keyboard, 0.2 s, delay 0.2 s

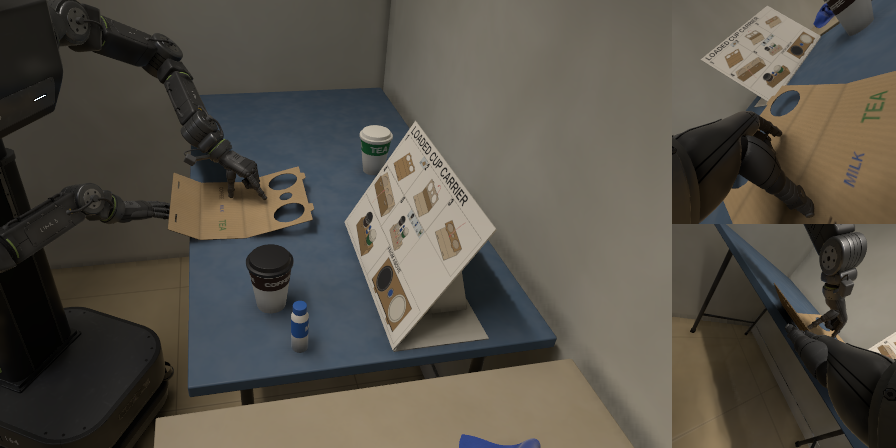R -422 800 1087, 14 98 15, 68 -21 71, 25, tips 47 87 63, 22 121 81, 3 128 86, -15 118 86, -33 101 74. L -195 767 1209, 20 98 -8, -91 22 35, 61, tips 12 12 103, 13 -88 104, 6 -37 62, -8 -34 56, -18 -33 49. Base. Camera 1550, 2 57 82, 100 -4 0

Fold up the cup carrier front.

R> d20 r8 w4 x1 ring 0 2 -3 little -1 2 -1 L> x2 thumb 1 0 0
